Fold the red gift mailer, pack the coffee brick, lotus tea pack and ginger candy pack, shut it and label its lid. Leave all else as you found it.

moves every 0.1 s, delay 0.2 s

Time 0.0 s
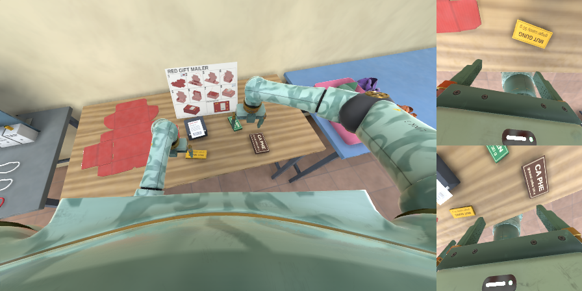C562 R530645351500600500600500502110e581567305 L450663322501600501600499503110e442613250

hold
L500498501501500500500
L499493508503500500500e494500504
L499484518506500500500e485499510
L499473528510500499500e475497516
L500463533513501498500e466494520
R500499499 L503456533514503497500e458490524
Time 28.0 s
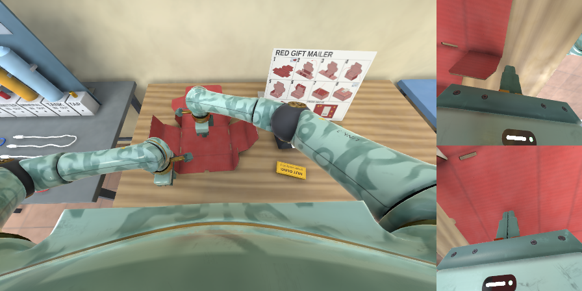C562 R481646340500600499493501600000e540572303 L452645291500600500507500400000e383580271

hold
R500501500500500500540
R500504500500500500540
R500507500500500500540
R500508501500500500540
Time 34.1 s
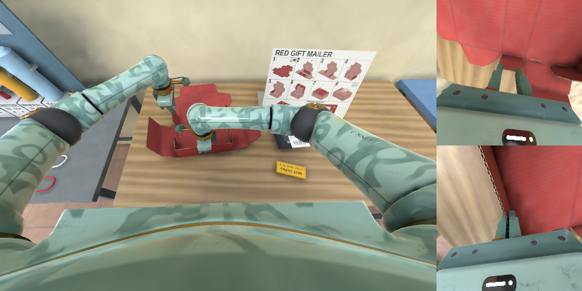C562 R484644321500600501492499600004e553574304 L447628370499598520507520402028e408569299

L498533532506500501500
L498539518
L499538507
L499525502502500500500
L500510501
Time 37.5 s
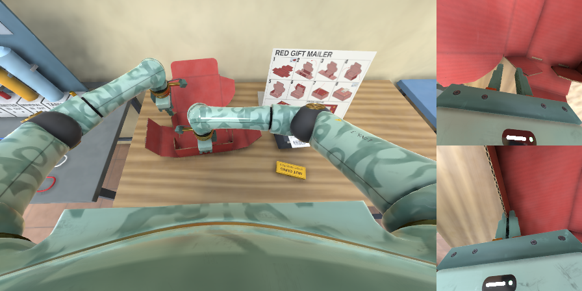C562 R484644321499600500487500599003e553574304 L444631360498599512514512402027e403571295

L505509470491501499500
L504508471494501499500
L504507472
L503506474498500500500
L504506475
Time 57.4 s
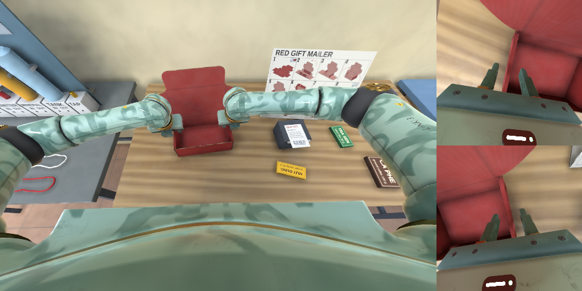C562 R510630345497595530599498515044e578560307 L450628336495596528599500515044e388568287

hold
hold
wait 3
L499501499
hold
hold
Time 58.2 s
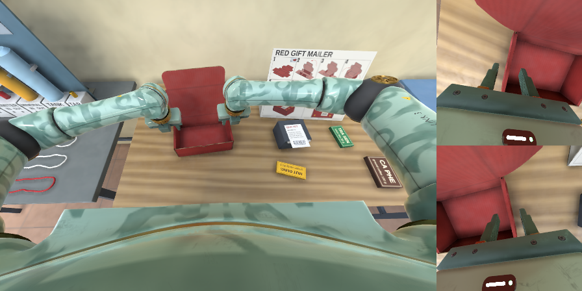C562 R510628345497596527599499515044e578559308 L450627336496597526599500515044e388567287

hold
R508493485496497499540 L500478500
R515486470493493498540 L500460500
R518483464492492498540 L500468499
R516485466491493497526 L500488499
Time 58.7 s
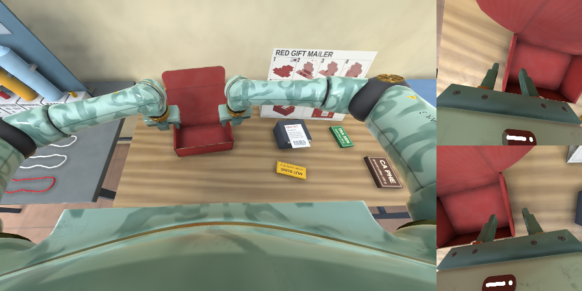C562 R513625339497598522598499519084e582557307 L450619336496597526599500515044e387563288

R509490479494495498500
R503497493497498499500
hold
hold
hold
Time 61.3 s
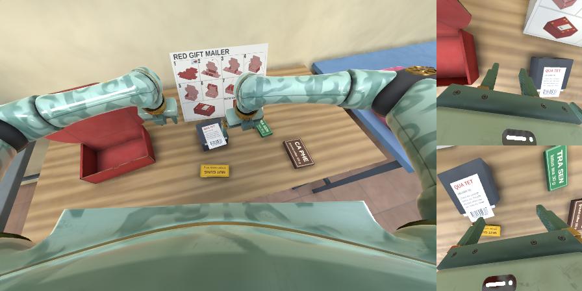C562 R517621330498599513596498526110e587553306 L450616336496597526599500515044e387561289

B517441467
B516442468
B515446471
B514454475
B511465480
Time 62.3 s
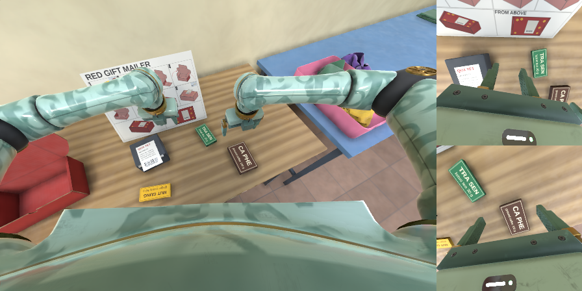C562 R517621330498599513596499526110e587553306 L449616336496597526599500515044e387561289

hold
hold
hold
R506514485497497499500
R514529471493493498500
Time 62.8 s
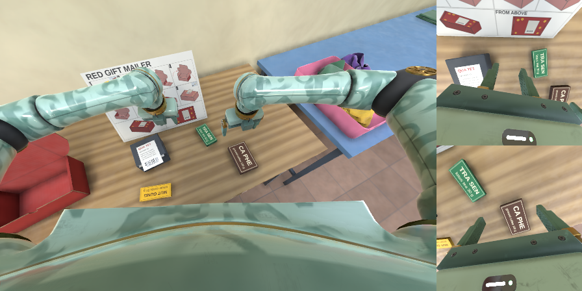C562 R517621330498599513596498526110e587553306 L450616336496597526599500515044e387561289

R518535465491492498500
R516532467492493499500
R510520479495495499500
R503506492
hold
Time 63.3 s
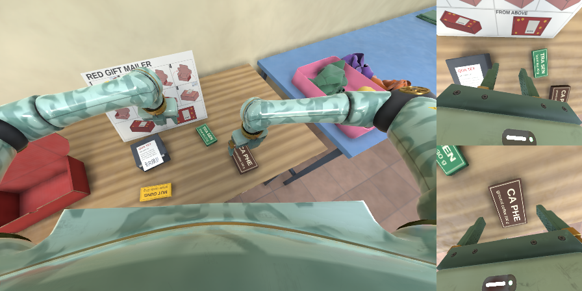C562 R524636315500600501593500538110e592561301 L449616336496597526599500515044e387561289

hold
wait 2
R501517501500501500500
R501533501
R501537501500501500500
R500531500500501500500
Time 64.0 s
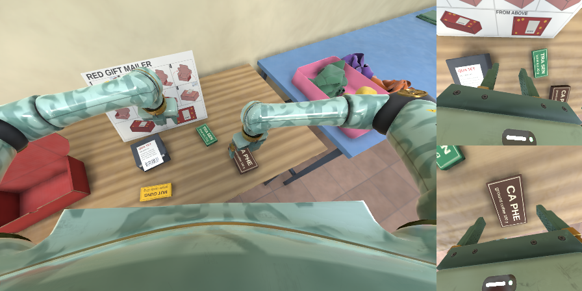C562 R525641315500600500593500537110e591565300 L449616336496597526599500515044e387561289

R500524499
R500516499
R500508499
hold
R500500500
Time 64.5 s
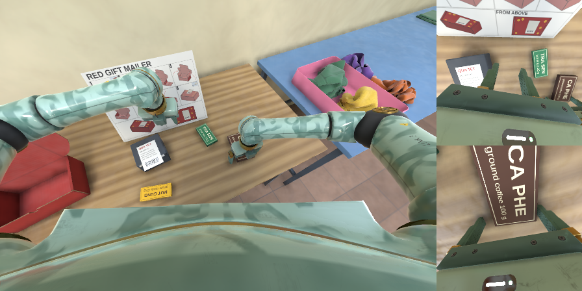C562 R525654315500600500593500536110e589571298 L449616336496597526599500515044e387561289

hold
R500497500
R500482500
R500467502
R500464510500502500500
R499470521500504500500
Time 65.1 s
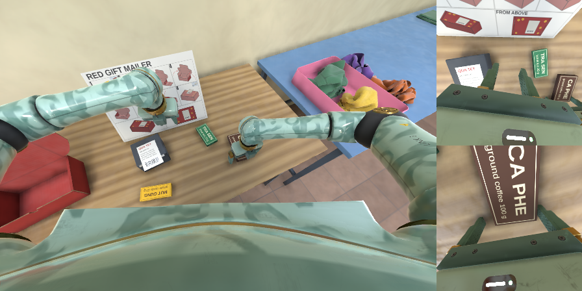C562 R524649315500600500593500537110e590568299 L449616336496597526599500515044e387561289

R497478531499505500500
R497485534499505500500
R498491522500504500500
hold
hold
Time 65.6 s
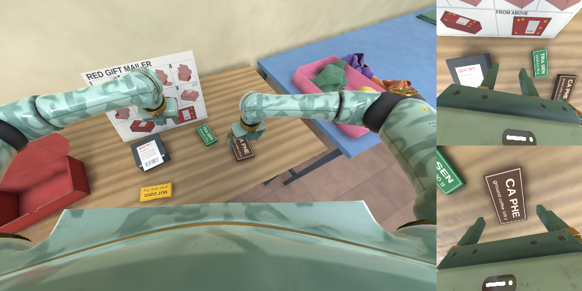C562 R524637329500600499596500529110e588561303 L449616336496597526599500515044e387561289

hold
hold
hold
hold
hold
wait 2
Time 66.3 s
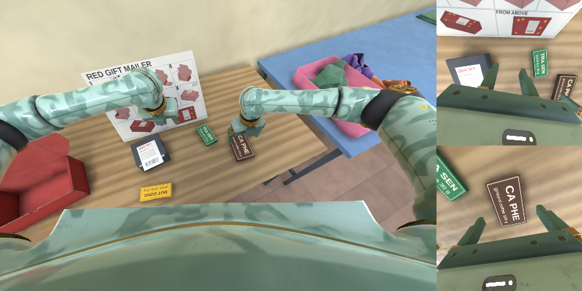C562 R524636329500600500596500529110e588561303 L449616336496597526599500515044e387561289

R501516500
R501532500
R500536499
R499531499
R500523499
R500515499
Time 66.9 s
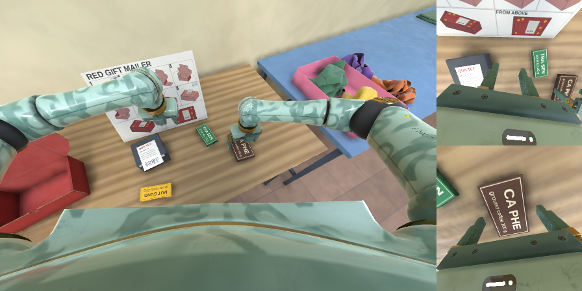C562 R524650329500600500596500529110e584569301 L449616336496597526599500515044e387561289

R500507499
R500502500
hold
hold
R500500500500500500468
hold
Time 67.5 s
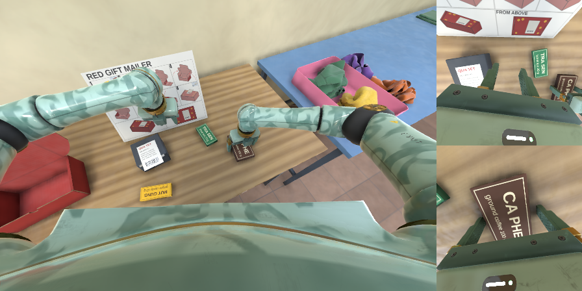C562 R524654329500600500596500529110e584571300 L449616336496597526599500515044e387561289

hold
hold
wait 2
R500487500500500500504 L515509504497495499540
R501474500 L531519508493489497500
R508470501 L538523510492487497500
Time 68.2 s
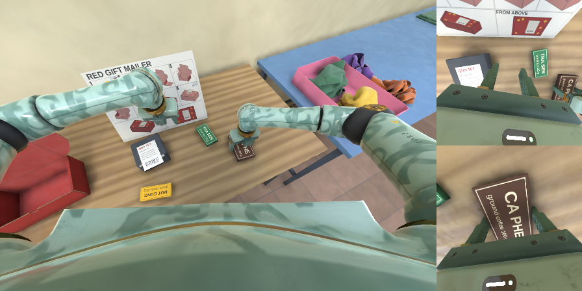C562 R524654329500600500596500529085e584570300 L450616336496597525599500516044e389562291

R516475500 L538523509492487497500
R526488500 L537522509492487497500
R533500500500500499500 L537522509492487496500
R524504500 L538522510492487496500
L535520509493488497500
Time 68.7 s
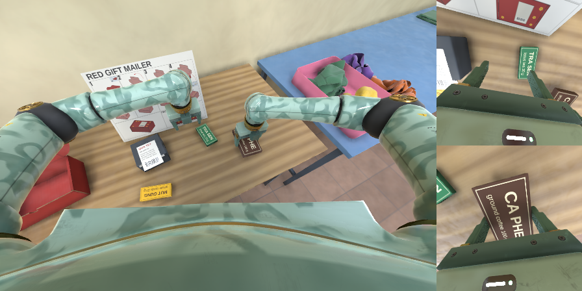C562 R532643329500600500596500529085e594564298 L470629342497600509592499539084e412568300

L521513505496492498500
L507504501
hold
hold
hold
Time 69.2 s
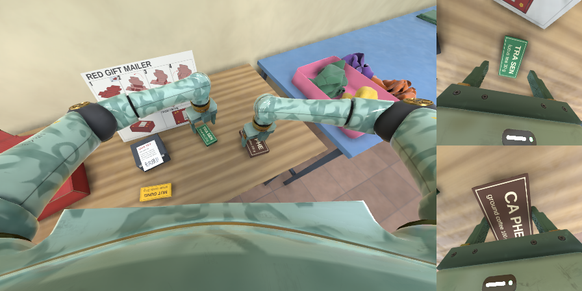C562 R536644329500600500596500529085e596564297 L481636344500600500585500552084e423571302

L502517501
L504533503500499500500
L503536502
L501530501
L500523500
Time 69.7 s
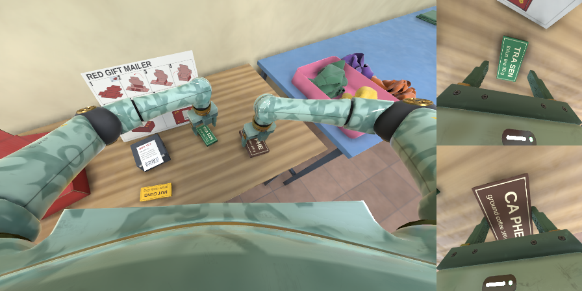C562 R536644329500600500596500529085e596564297 L482644345500600500585500553084e428575300

L500516499
L500508499
hold
hold
hold
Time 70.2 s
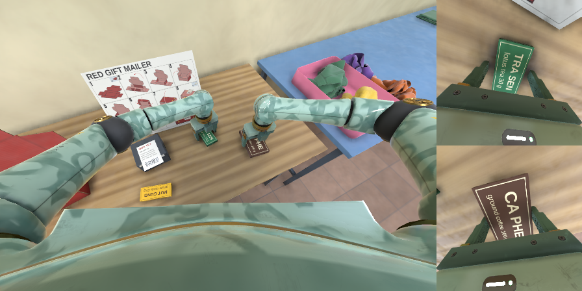C562 R536644329500600500596500529085e596564297 L482654345500600500585500552084e431579299

L500500500500500500467
hold
hold
hold
hold
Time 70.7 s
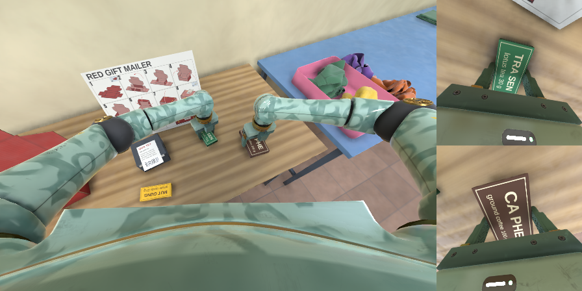C562 R536644329500600500596500529085e596564297 L482654345500600500585500552057e431579299

hold
hold
hold
L500498500
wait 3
R500483500 L500483499
R500467500 L499466499
R501460500 L494457496500503500500
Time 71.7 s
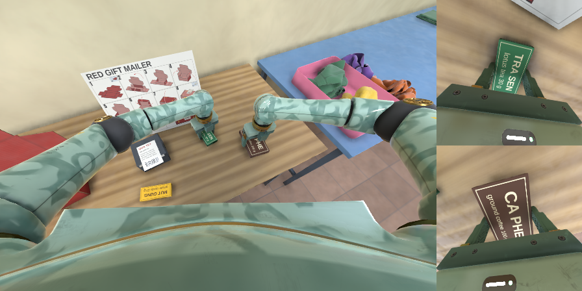C562 R536644329500600500596500529085e596564297 L482653345500600500585500553057e431578299

R500461499 L488458490499506500500
R500461499 L479462483499508500500
R500463499 L471468476499509500500
R500477499 L466475471499509500500
R500491499 L464479470499510501500
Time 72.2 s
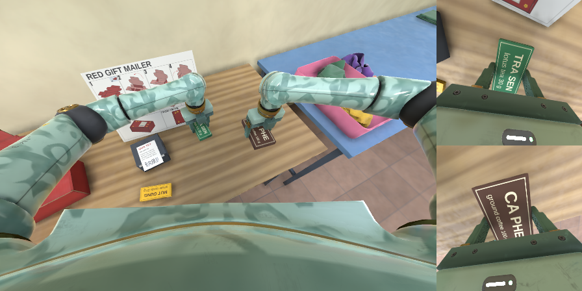C562 R536621329500600500596500529085e600551299 L474631339501600501590499543057e413570300

L464480470499510501500
L467481472499509501500
L479488481
L492495492499502500500
hold
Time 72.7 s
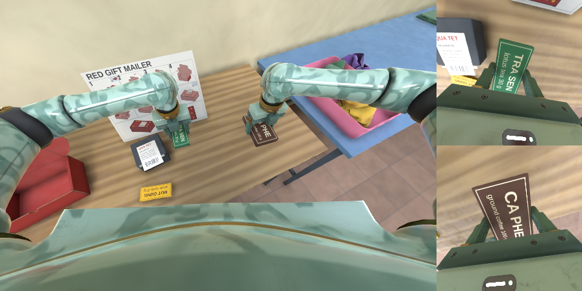C562 R536619329500600500596500529085e600550299 L458621325500600501596500529057e393564293

hold
hold
B499504502
B496511506
B493520510
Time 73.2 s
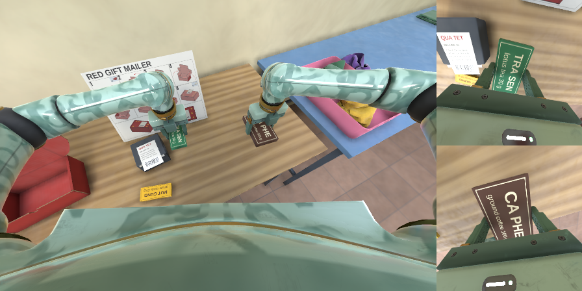C562 R536619329500600500596500529085e599550299 L457621325500600500596500529057e392564292

B491528514
B489534517
R499499500 B487540520
B485544523
B483547525
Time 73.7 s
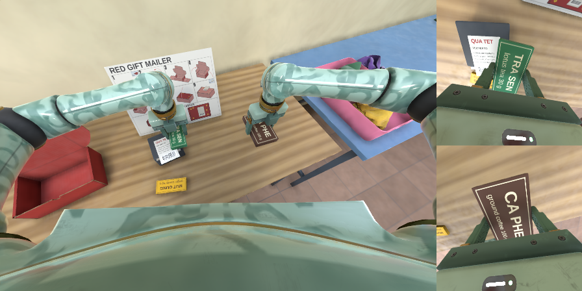C562 R536619329500600500596500529085e599550299 L457621325500600500596500529057e392564292

B483549525
B484549524
B484547524
B485543522
B487538520
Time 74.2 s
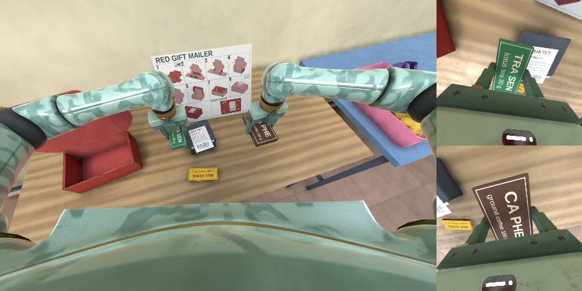C562 R536619329500600500596500529085e600550299 L457621325500600500596500529057e393564292

B489532517
B491526513
B494518509
B497509505
B499505503
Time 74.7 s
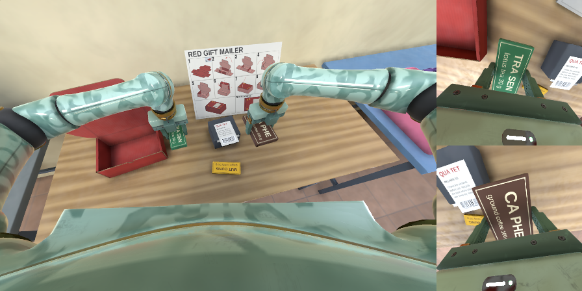C562 R536619330500600500596500529085e602550299 L458621325501600500596499529057e394564293

B499510504
B498519508
B497528514
B496536518
B495542520
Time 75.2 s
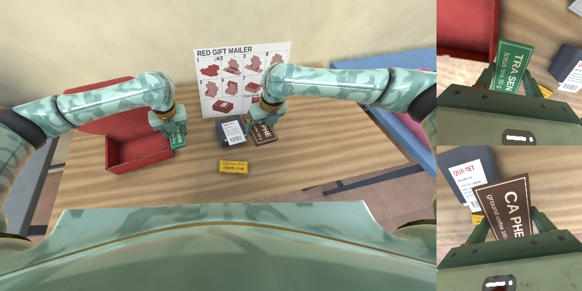C562 R536619330500600500596500529085e600550299 L457621325500600500596500529057e392564292

B494547523
B494551525
B493554526
B493554526
B494551524
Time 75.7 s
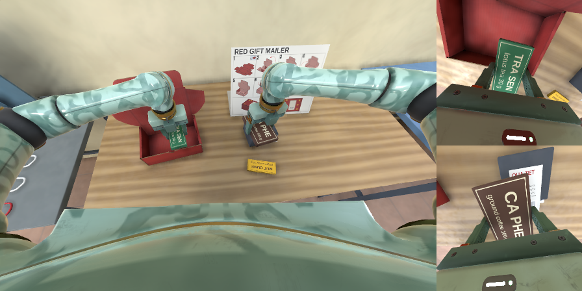C562 R536619330500600500596500529085e604550299 L457621325500600500596500529057e396564293

B494547522
B495541520
B496534517
B497526513
B498516508
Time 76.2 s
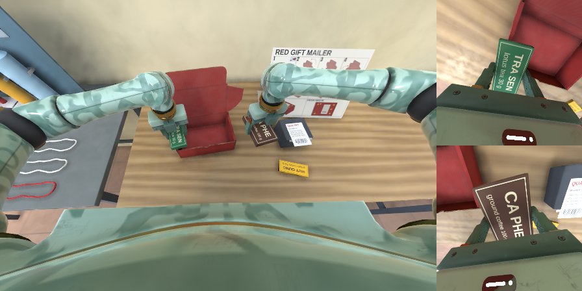C562 R537619330500600500596500529085e601550299 L458621325501600500596499529057e393564292

B499507503
hold
hold
hold
hold
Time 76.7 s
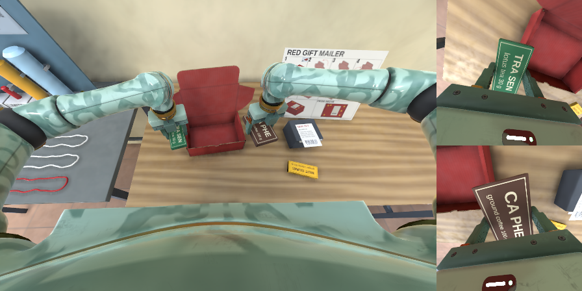C562 R536619330500600500596500529085e600550299 L457621325500600500596500529057e392564292

R479504507500503500500 L488499499
R459509514500505500500 L476499499
R449511517500506500500 L469500499
R449511517501506500500 L471500499
R451511517501506501500 L484500499
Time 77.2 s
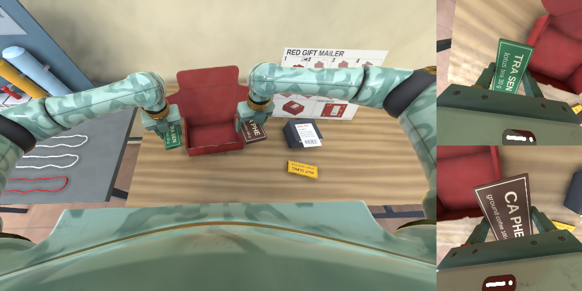C562 R523622335501600499597500523085e587553306 L449621325501600500596499529057e387562288

R454509516501506501500 L495499499
R471505510
R489501503
hold
hold
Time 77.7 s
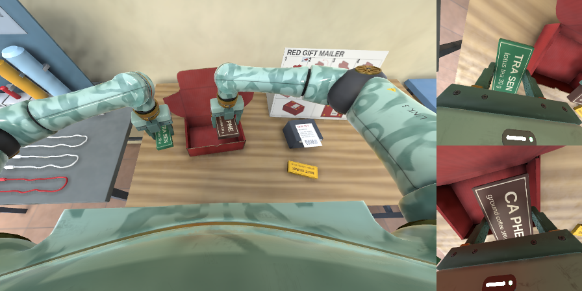C562 R505627341500600500599500515085e568556310 L445621324500600500596500528057e384562285

hold
hold
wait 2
R499499500 L500500499
hold
hold
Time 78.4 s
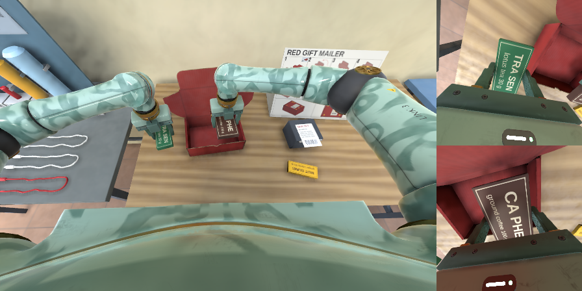C562 R505626341500600500599500515085e568556311 L445621324500600500596500529057e384562285

L500499499
hold
R500503499
R500522502
R499543504500501500500
R499554503
